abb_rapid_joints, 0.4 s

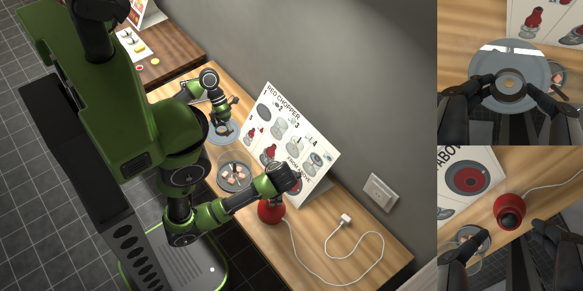R joints 16 -13 128 39 -101 117, 385 -236 968, 0 0 -100, -50 -87 0, 71, tips 0 -45 146, 12 44 147, -12 44 147. L joints -7 -6 120 41 -103 112, 406 109 957, 0 0 -100, 2 -100 0, 49, tips 0 32 144, 12 -34 146, -12 -34 146. Torso joints 709. Base. Camera -108 -711 2217, 30 49 -82, 83 -56 -4
T_ROB_R: MoveAbsJ [15.9,-12.7,128.4,39.4,-101.0,117.1], vmax, fine, tool0;
T_ROB_R: g_MoveTo 71.3;
T_ROB_R: Set_thumb [0.0,-44.9,145.7];
T_ROB_R: Set_index [11.5,43.5,146.6];
T_ROB_R: Set_middle [-11.5,43.5,146.6];
T_ROB_L: MoveAbsJ [-7.2,-6.1,120.2,40.8,-103.1,111.9], vmax, fine, tool0;
T_ROB_L: g_MoveTo 48.6;
T_ROB_L: Set_thumb [0.0,31.8,144.2];
T_ROB_L: Set_index [11.5,-33.7,146.3];
T_ROB_L: Set_middle [-11.5,-34.0,146.2];
Set_torso [709.3];
Set_base [0.0,0.0,0.0];

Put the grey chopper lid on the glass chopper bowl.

T_ROB_R: g_MoveTo 71.8;
T_ROB_R: Set_thumb [0.0,-45.2,145.7];
T_ROB_R: Set_index [11.5,43.9,146.2];
T_ROB_R: Set_middle [-11.5,43.9,146.2];
T_ROB_L: MoveAbsJ [-20.5,-5.5,121.7,36.5,-97.4,122.7], vmax, fine, tool0;
T_ROB_L: g_MoveTo 33.8;
T_ROB_L: Set_thumb [0.0,-1.7,131.4];
T_ROB_L: Set_index [11.5,-4.6,137.4];
T_ROB_L: Set_middle [-11.5,-5.0,137.3];
Set_base [0.1,-0.1,0.0];
